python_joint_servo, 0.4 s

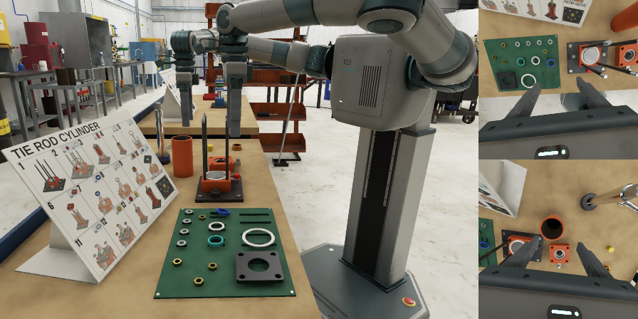R joints 108 54 -105 103 -80 88 -103, 590 -347 196, -1 0 -100, -50 -87 1, 94. L joints 108 13 -100 90 -73 84 -131, 603 -11 240, 1 0 -100, -43 -91 0, 90. Torso joints 642. Base. Camera 1016 679 430, -50 -80 -33, -85 53 1
right.servo_j([1.884, 0.948, -1.840, 1.795, -1.393, 1.528, -1.802])
right.gripper.move(0.094)
left.servo_j([1.891, 0.231, -1.743, 1.567, -1.267, 1.471, -2.285])
left.gripper.move(0.090)
torso.move(0.642)
base.move(0.000, 0.000, 0.000)

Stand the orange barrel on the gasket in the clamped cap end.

right.servo_j([1.834, 0.897, -1.849, 1.718, -1.425, 1.477, -1.827])
left.servo_j([1.788, 0.378, -1.817, 1.662, -1.385, 1.387, -2.298])
